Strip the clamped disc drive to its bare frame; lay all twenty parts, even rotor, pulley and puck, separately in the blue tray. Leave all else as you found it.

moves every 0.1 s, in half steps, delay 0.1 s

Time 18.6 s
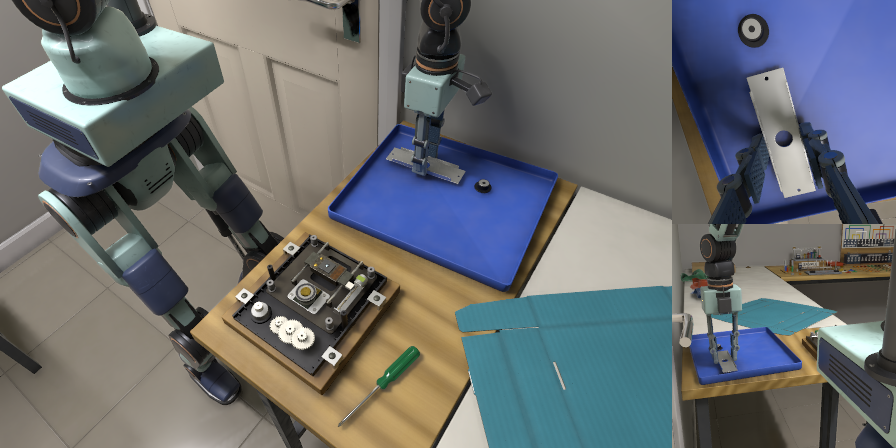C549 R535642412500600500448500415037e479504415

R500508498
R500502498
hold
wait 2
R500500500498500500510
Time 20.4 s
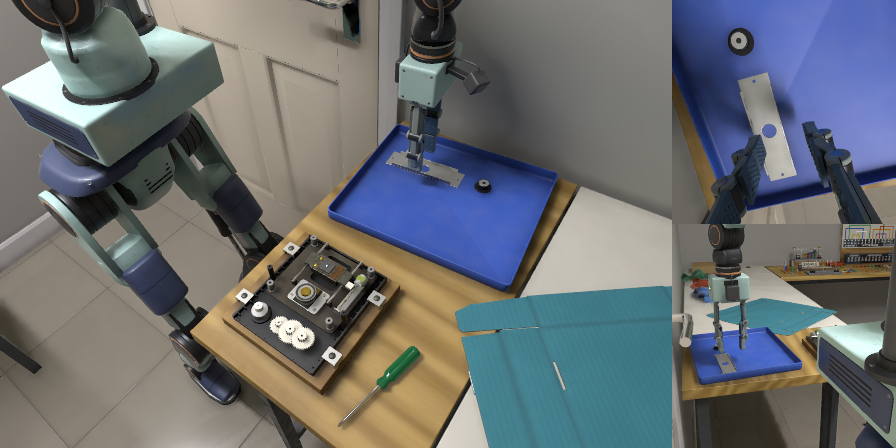C549 R531633406500600500448500415045e474498413

R441476416500504500500
R441484416500504502500
R440492414
R438496412499504502500
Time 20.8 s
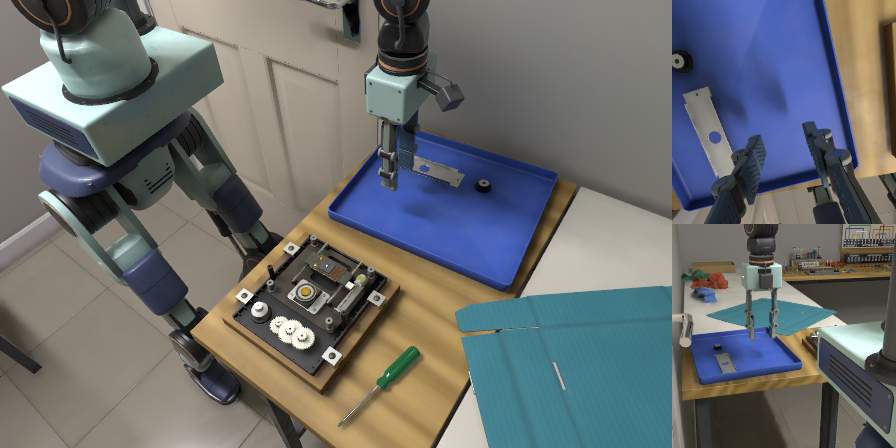C549 R518628387500600500446501416045e465490404

R438498412498504500500
R440500414500504500500
R440500414
R440500414498504500500
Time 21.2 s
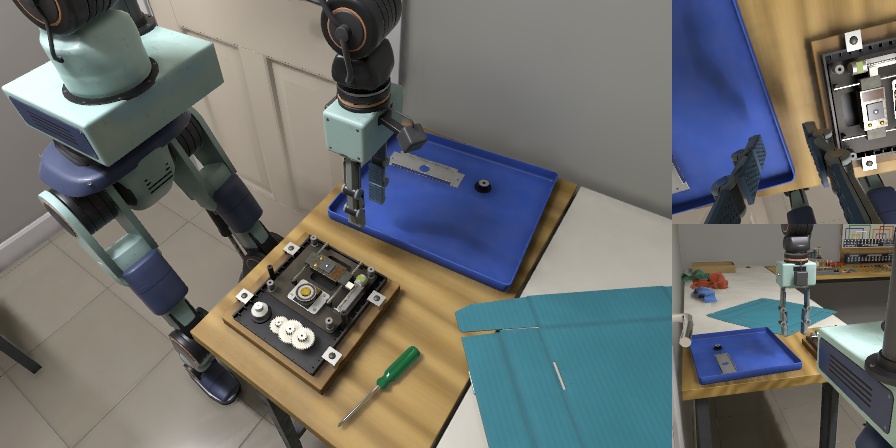C549 R505627368500600501443501418045e458487395

R438500412498504500500
R438500412
R441500416500502502500
R446504422499504502500
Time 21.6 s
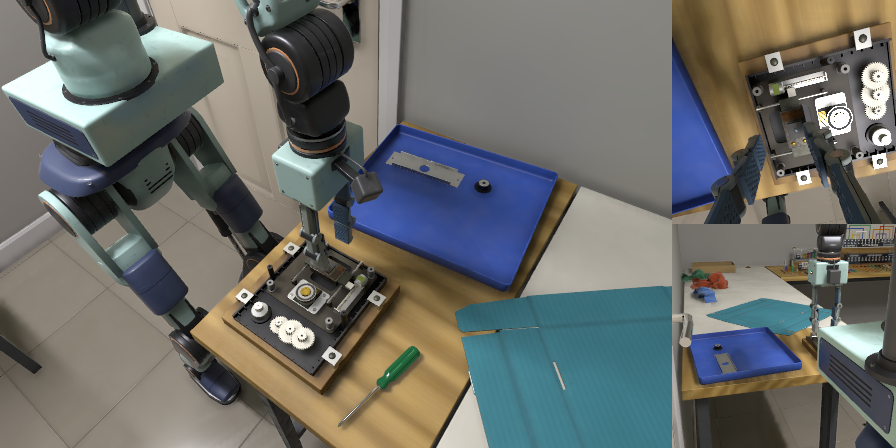C549 R492627349501600500442501419045e452487385

R460516444
R475528463
R489528482
R497520497
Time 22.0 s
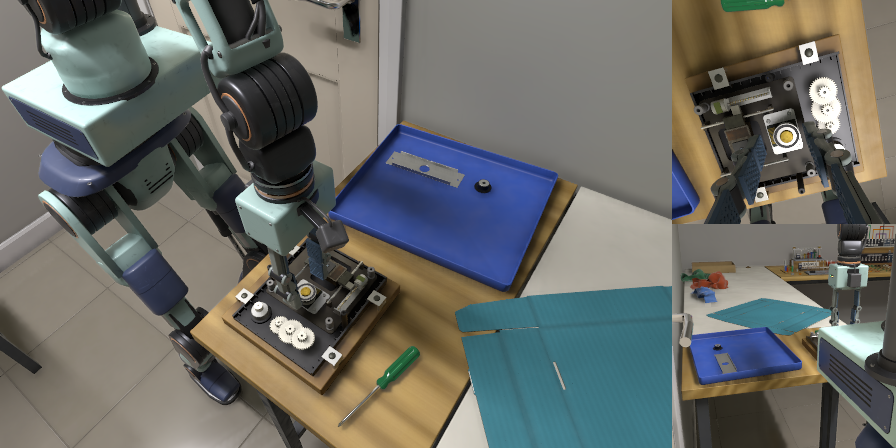C549 R484631338500600500440500420045e450489377

R500510500
hold
hold
hold
R500500502500500500460
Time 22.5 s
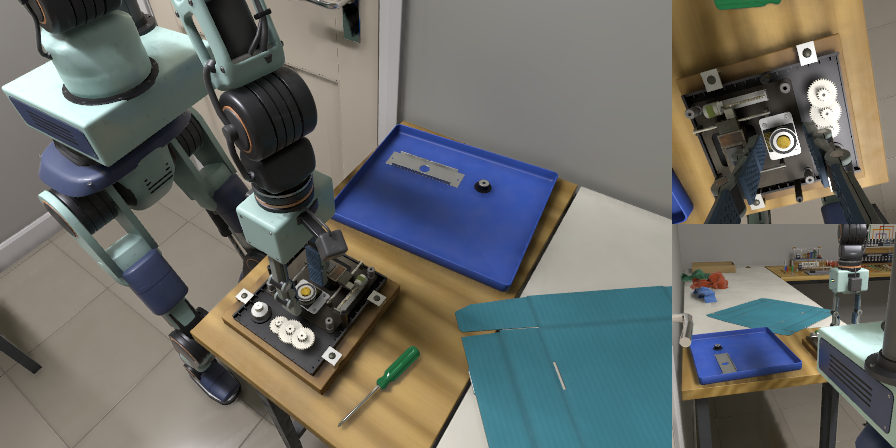C549 R484633338500600500440500420045e451491375

R500500502500500500460
R500500500500500500460
R500500500500500500462
hold
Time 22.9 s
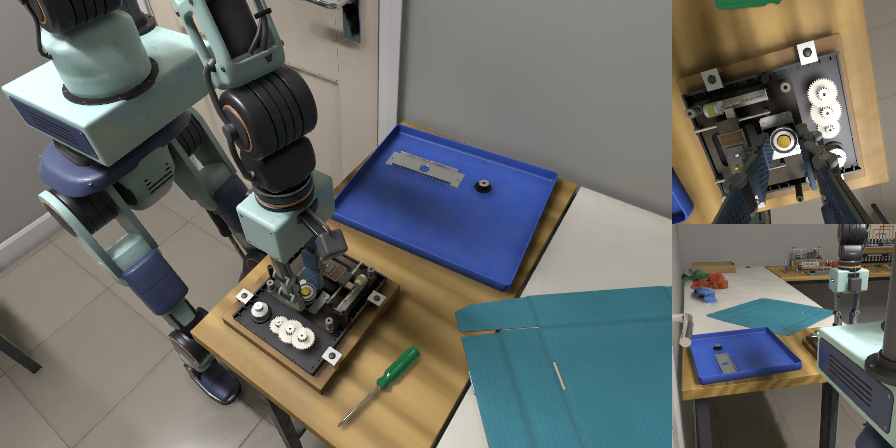C549 R484633338500600500440500420028e451490375

hold
hold
hold
R500490500
R502478501
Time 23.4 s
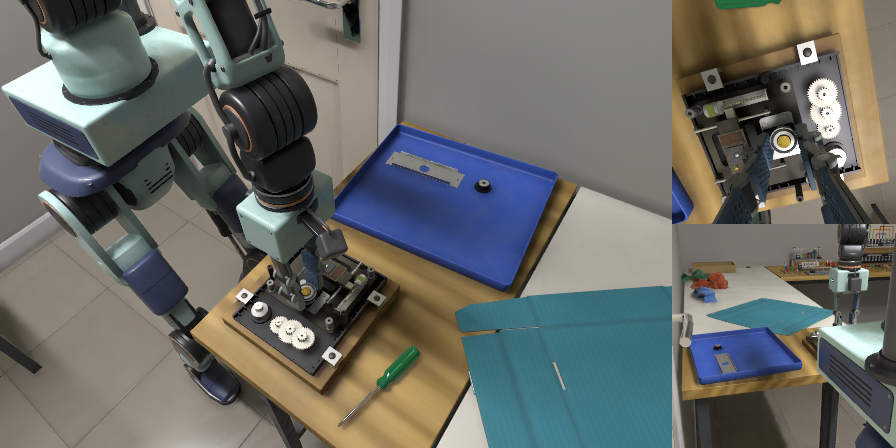C549 R484633338500600500440500420028e451490375

R517470510
R536470522
R559482539500498500500
R578494551
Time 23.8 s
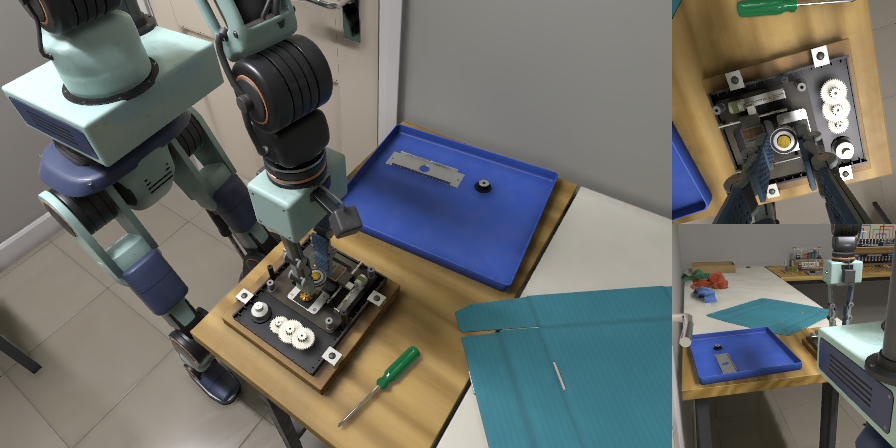C549 R489627342500600499440499420028e450488379

R590500558500496500500
R590500558502496500500
R588500557501496498500
R588500559500496498500
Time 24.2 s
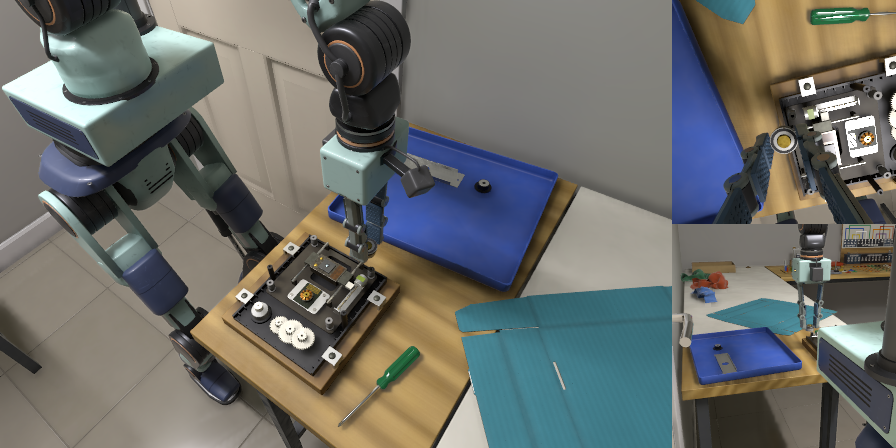C549 R508627354499600500443500418028e459491386

R588502559500496498500
R590502558500496500500
R590504558
R590508558501496498500
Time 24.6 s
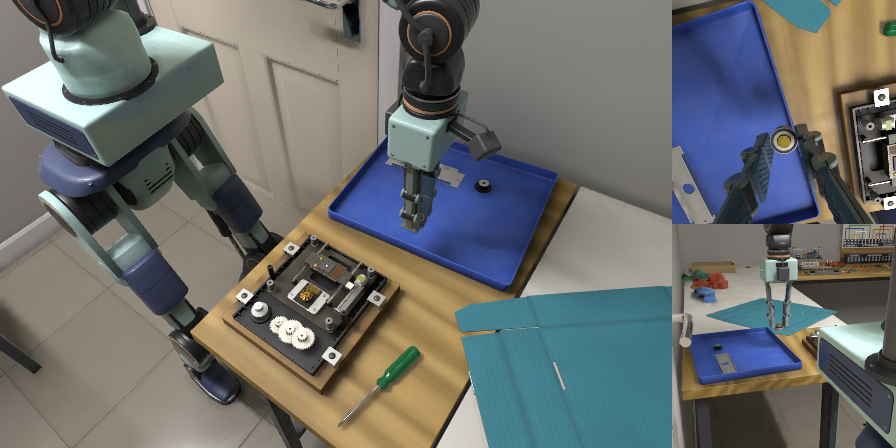C549 R527627367499600500445499417028e468496392

R588514557501496498500
R585522554500496498500
R576534550
R561544541500498498500
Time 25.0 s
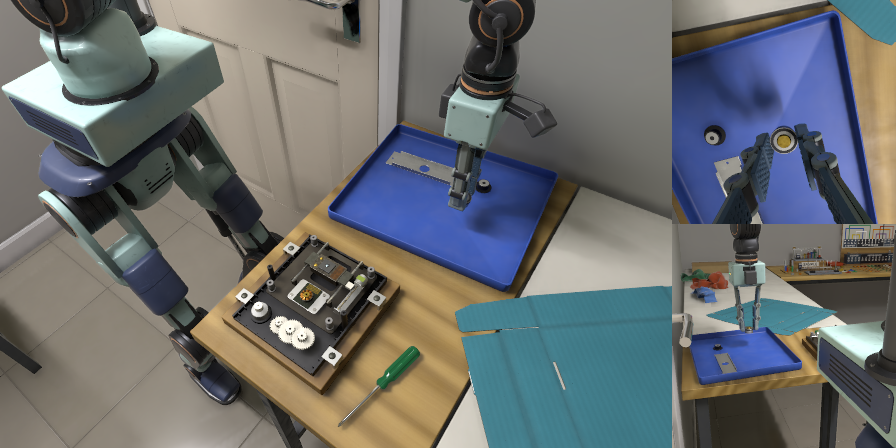C549 R546631379499600500447499415028e478506398

R539546526
R519540510
R505530503
R502518500
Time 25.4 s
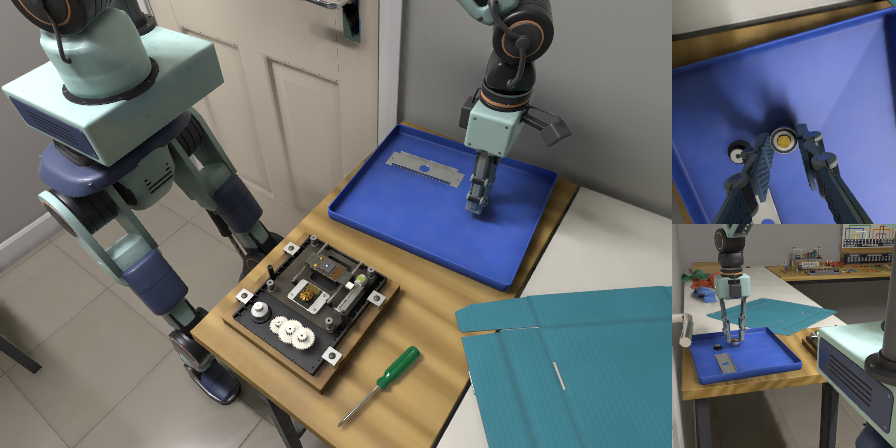C549 R553641384500600500448500415028e485516401

R500510498
hold
hold
R498500500500500500510
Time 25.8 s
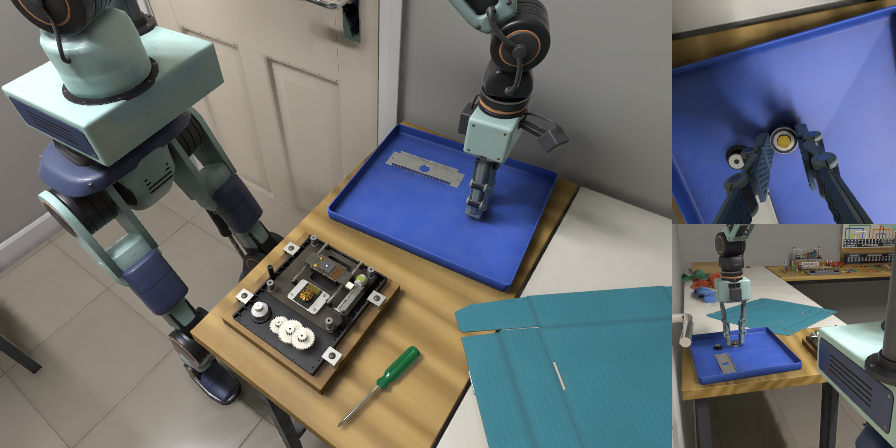C549 R553642384500600500448500415028e486518400

hold
hold
hold
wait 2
R500484500
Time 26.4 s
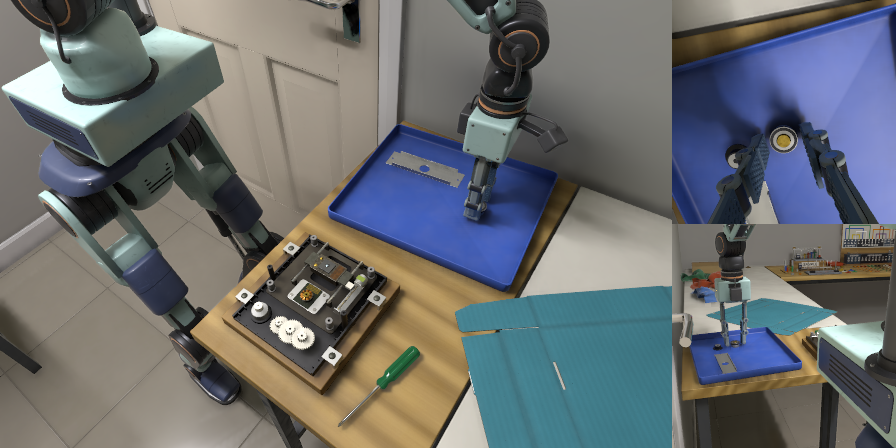C549 R553642384500600500448500415038e486517400

R497468497
R476450485
R450442471500502502500
R427450460
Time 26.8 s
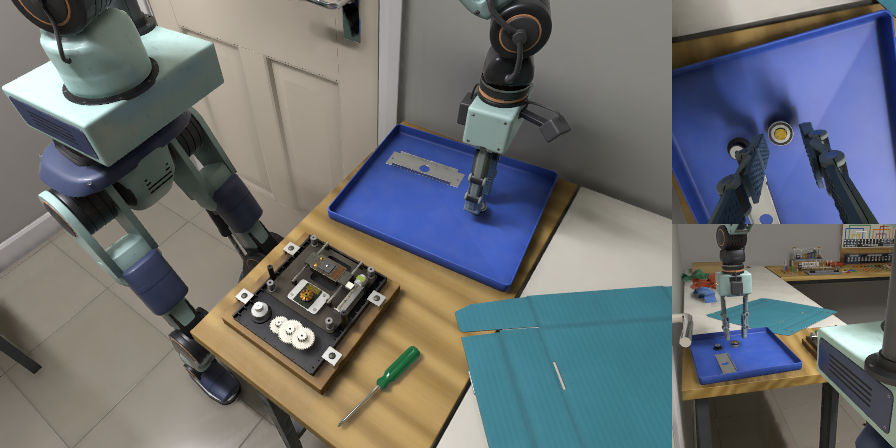C549 R551636383500600500448500415038e483512400

R412468451500504500500
R407484446500504500500
R404492445500504502500
R405498447500504502500
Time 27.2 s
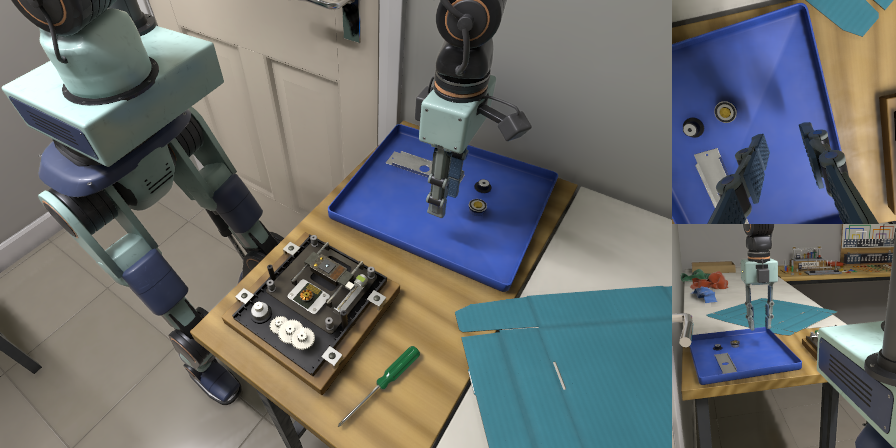C549 R533628373501600500446500416038e472499395

R404500445500506502500
R404500445
R402500445500504502500
R407500448500504502500
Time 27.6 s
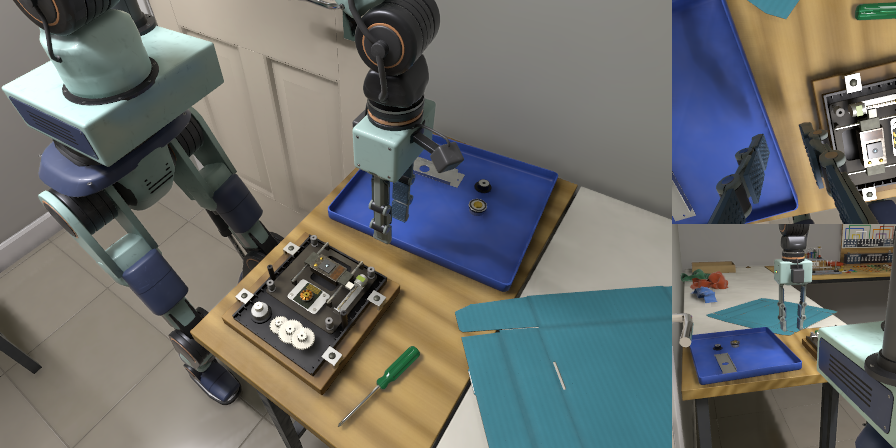C549 R512628360501600500443500418038e461492389

R414502451499504502500
R430514459
R455526474
R481528488
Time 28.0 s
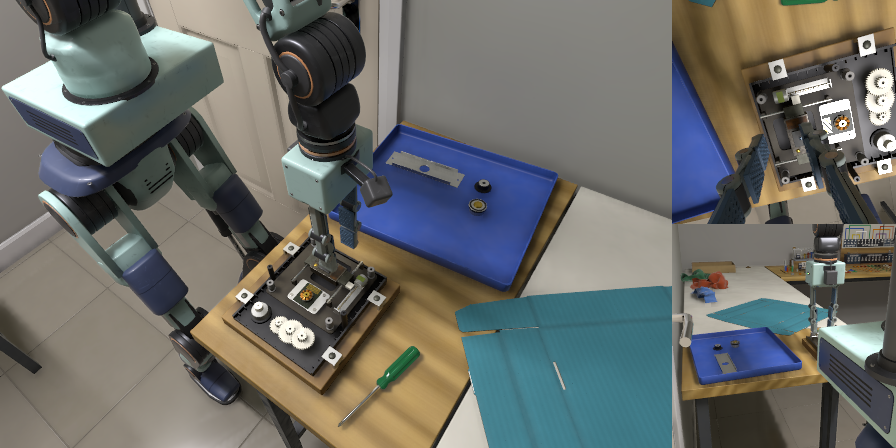C549 R494629350500600500441500419038e453488383

R495524497500500500500
hold
R500504500
hold
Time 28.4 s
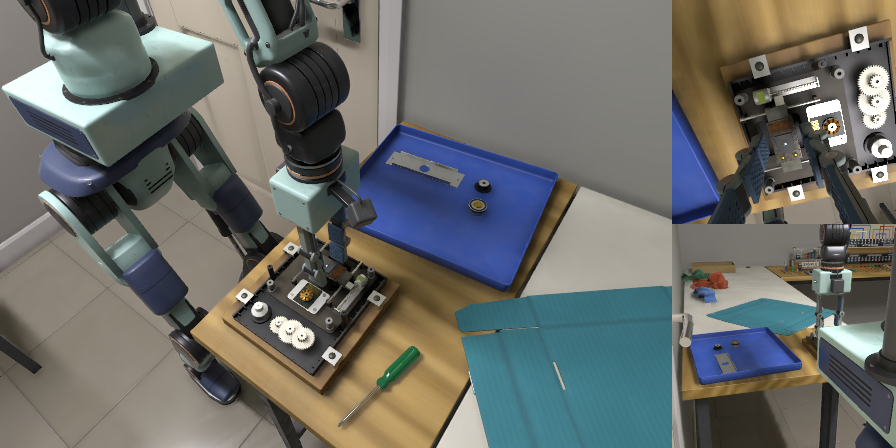C549 R492634349500600500441500419038e455490380

hold
R500500500500500500462
hold
hold
hold
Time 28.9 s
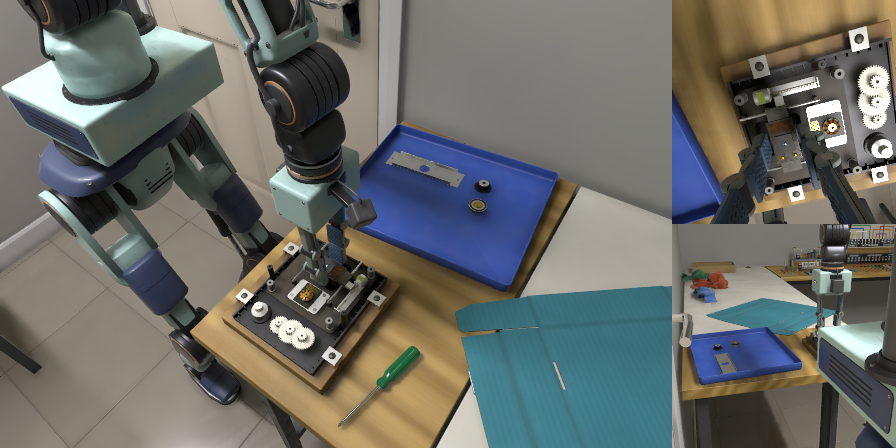C549 R492634349500600500441500419028e455490380

hold
hold
hold
hold
R500488500
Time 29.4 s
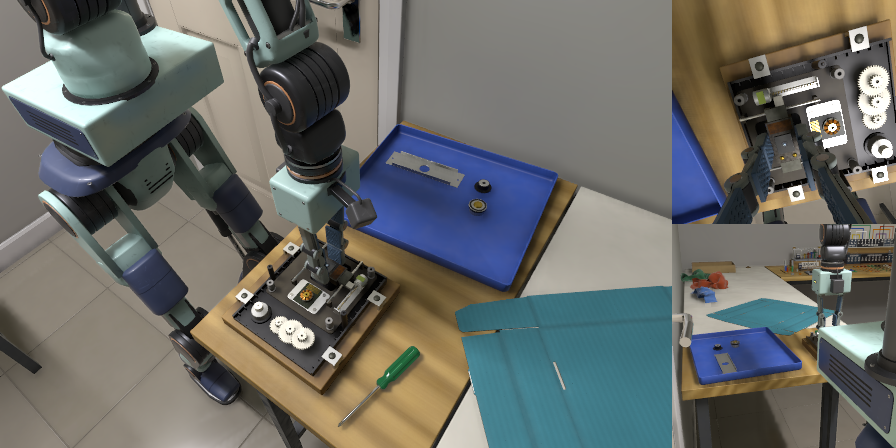C549 R492634349500600500441500419027e455490380

R503476503
R514470517
R531472534
R552482555
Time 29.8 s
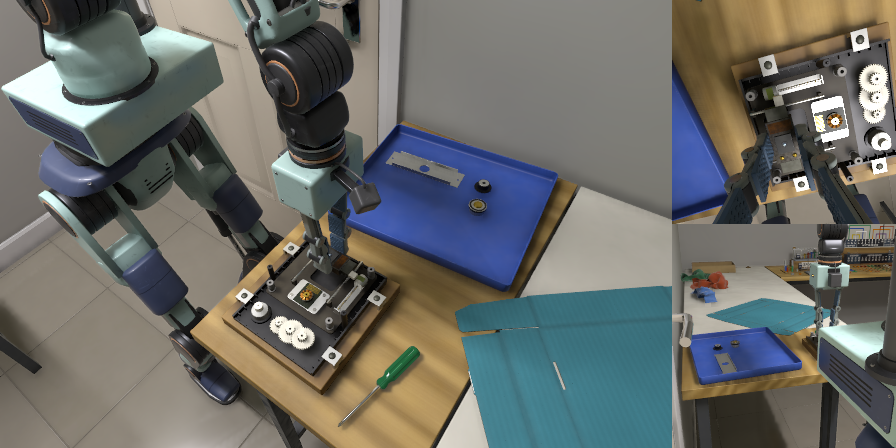C549 R494629351500600500441500419027e453488383

R567494572500496500500
R575502579
R578502584502496500500
R575504583502496500500
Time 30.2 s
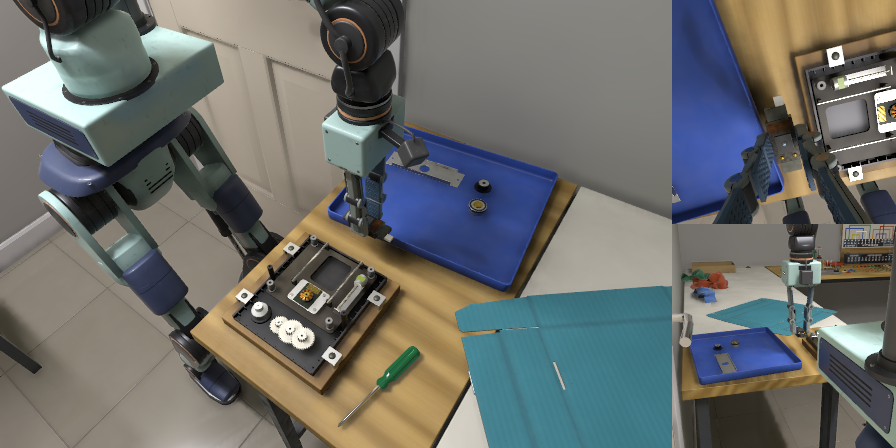C549 R508627367500600500442499418027e458488392

R575506581500496500500e540520546
R575512579500496498500e542526545
R573520579500496498500
R564534571
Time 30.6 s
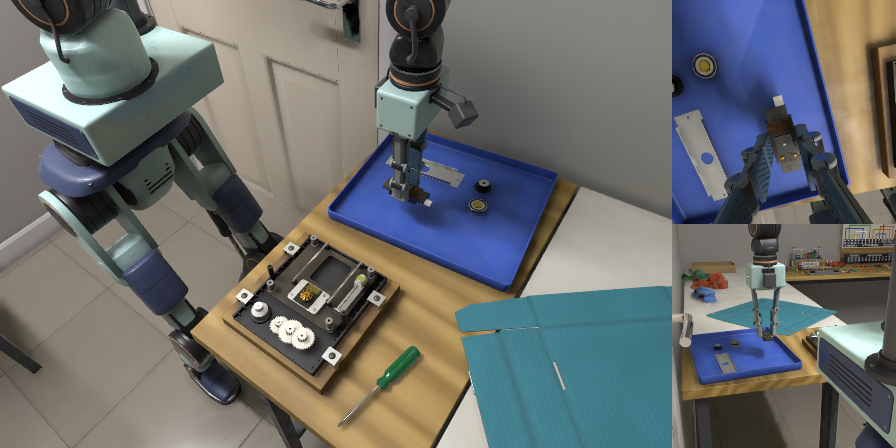C549 R524630384499600500445499417027e467493401

R558544560501496498500
R536546537
R519544520
R506534507
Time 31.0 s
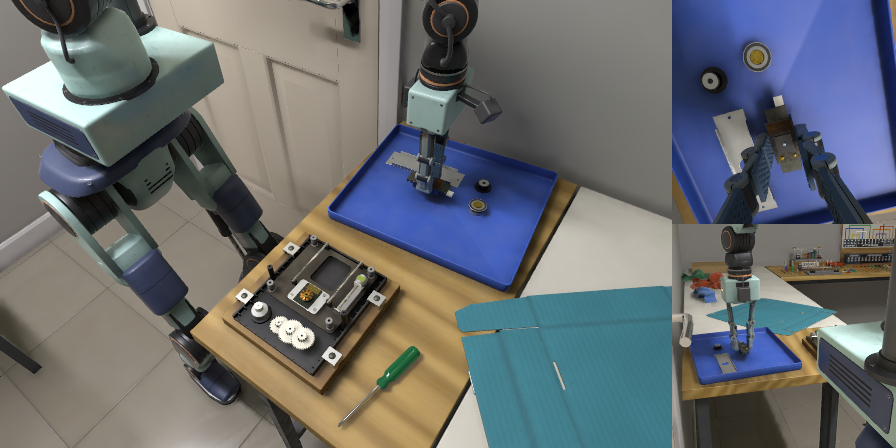C549 R534639395500600500447500415027e476502407

R500522502500500500500
hold
hold
R500500498
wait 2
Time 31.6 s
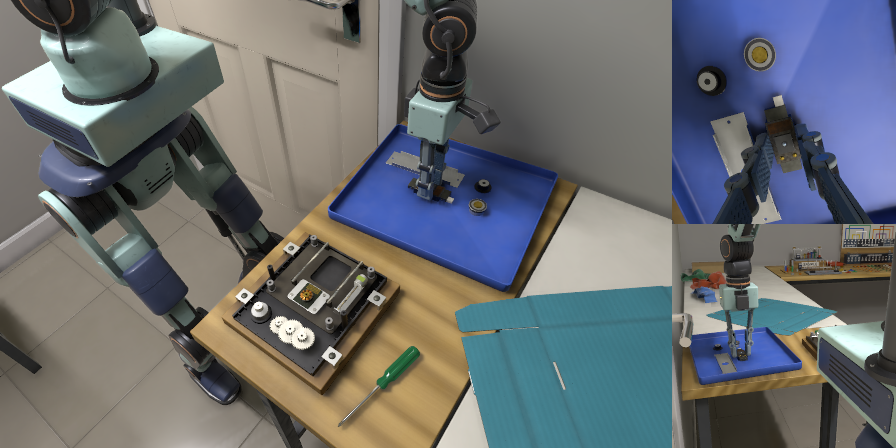C549 R535643396500600500447500415027e479505407

hold
R500500500500500500510
R500500500500500500508
hold
hold
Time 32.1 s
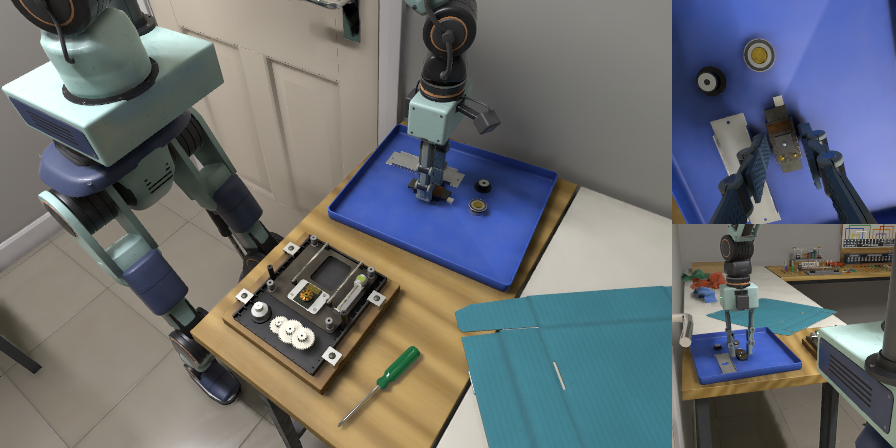C549 R535643396500600500447500415035e479505407

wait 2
R500488500
R500476500
R500472500
R500478500
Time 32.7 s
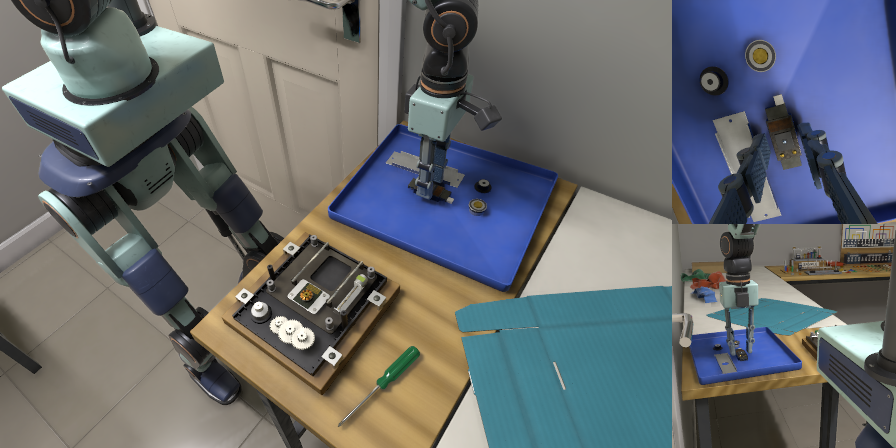C549 R535640396500600500447500415035e478504407

R500488500
R500496500
hold
hold
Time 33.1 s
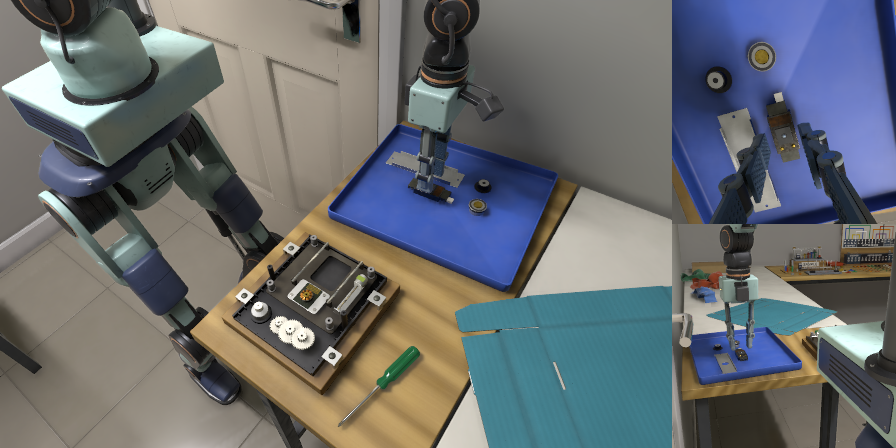C549 R535637396500600500447500415035e477502407

R497488495500500500540
R490476486500500500540
R470470460500502500540
R452476436500504500540
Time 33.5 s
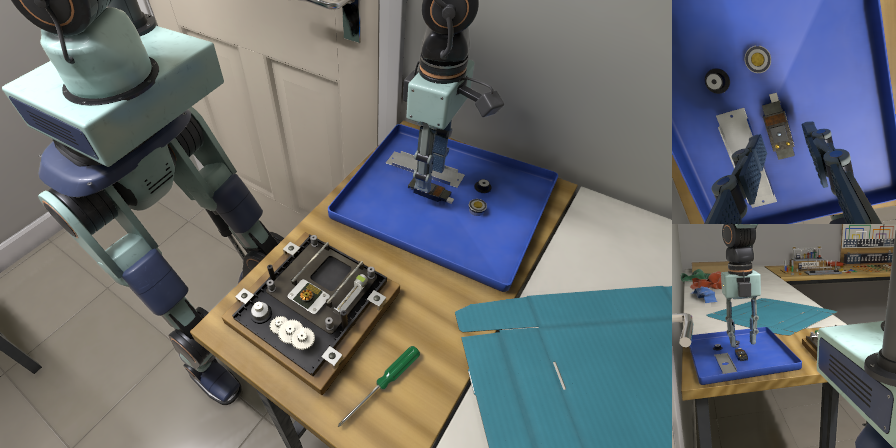C549 R533634393500600500447500415050e475500407

R441484419500504500540
R439494416
R436498415500504502500
R433500411
